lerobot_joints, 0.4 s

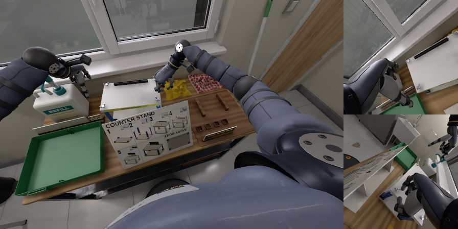R joints 60 32 -56 69 94 -82 -69, 581 -155 265, 0 -1 -100, -11 99 -1, 10, tips 18 29 107, 18 65 107, 6 43 74, -10 40 66, -21 39 60. L joints 73 40 -70 92 51 -73 46, 646 184 357, 0 0 -100, -100 8 0, 72, tips 15 12 123, 16 -106 124, 6 -43 75, -10 -40 66, -22 -39 60. Torso joints 835. Base. Head -20 57. Camera 116 -24 773, 51 -19 -84, -34 -94 0
{"right_j1.pos": 60.2, "right_j2.pos": 32.1, "right_j3.pos": -56.3, "right_j4.pos": 69.4, "right_j5.pos": 94.5, "right_j6.pos": -81.6, "right_j7.pos": -68.9, "right_grip.pos": 10, "right_thumb_x.pos": 17.6, "right_thumb_y.pos": 29.2, "right_thumb_z.pos": 106.6, "right_index_x.pos": 17.7, "right_index_y.pos": 64.6, "right_index_z.pos": 107.5, "right_middle_x.pos": 6.1, "right_middle_y.pos": 43.4, "right_middle_z.pos": 73.7, "right_ring_x.pos": -9.7, "right_ring_y.pos": 40.1, "right_ring_z.pos": 65.8, "right_little_x.pos": -21.0, "right_little_y.pos": 39.0, "right_little_z.pos": 59.6, "left_j1.pos": 73.1, "left_j2.pos": 40.1, "left_j3.pos": -69.6, "left_j4.pos": 92.0, "left_j5.pos": 51.3, "left_j6.pos": -73.0, "left_j7.pos": 45.9, "left_grip.pos": 75, "left_thumb_x.pos": 15.3, "left_thumb_y.pos": 12.2, "left_thumb_z.pos": 122.8, "left_index_x.pos": 15.6, "left_index_y.pos": -106.0, "left_index_z.pos": 123.6, "left_middle_x.pos": 5.9, "left_middle_y.pos": -43.4, "left_middle_z.pos": 74.8, "left_ring_x.pos": -10.2, "left_ring_y.pos": -39.8, "left_ring_z.pos": 66.0, "left_little_x.pos": -21.6, "left_little_y.pos": -38.9, "left_little_z.pos": 60.1, "t1.pos": 834.7, "forward.pos": 0.0, "left.pos": 0.0, "turn_left.pos": 0.0, "pan.pos": -20.0, "tilt.pos": 56.9}

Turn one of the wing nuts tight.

{"right_j1.pos": 60.2, "right_j2.pos": 32.1, "right_j3.pos": -56.2, "right_j4.pos": 69.3, "right_j5.pos": 94.5, "right_j6.pos": -81.6, "right_j7.pos": -68.9, "right_grip.pos": 15, "right_thumb_x.pos": 17.6, "right_thumb_y.pos": 23.2, "right_thumb_z.pos": 114.1, "right_index_x.pos": 15.7, "right_index_y.pos": 72.6, "right_index_z.pos": 117.0, "right_middle_x.pos": 6.1, "right_middle_y.pos": 43.6, "right_middle_z.pos": 73.9, "right_ring_x.pos": -9.7, "right_ring_y.pos": 40.2, "right_ring_z.pos": 65.8, "right_little_x.pos": -20.8, "right_little_y.pos": 39.0, "right_little_z.pos": 59.7, "left_j1.pos": 73.0, "left_j2.pos": 40.2, "left_j3.pos": -69.6, "left_j4.pos": 92.2, "left_j5.pos": 51.1, "left_j6.pos": -72.9, "left_j7.pos": 46.1, "left_grip.pos": 75, "left_thumb_x.pos": 15.2, "left_thumb_y.pos": 12.3, "left_thumb_z.pos": 122.8, "left_index_x.pos": 15.6, "left_index_y.pos": -106.1, "left_index_z.pos": 123.7, "left_middle_x.pos": 5.9, "left_middle_y.pos": -43.4, "left_middle_z.pos": 74.8, "left_ring_x.pos": -10.6, "left_ring_y.pos": -40.0, "left_ring_z.pos": 66.7, "left_little_x.pos": -21.3, "left_little_y.pos": -38.9, "left_little_z.pos": 59.9, "t1.pos": 834.7, "forward.pos": 0.0, "left.pos": 0.0, "turn_left.pos": 0.0, "pan.pos": -20.0, "tilt.pos": 56.9}
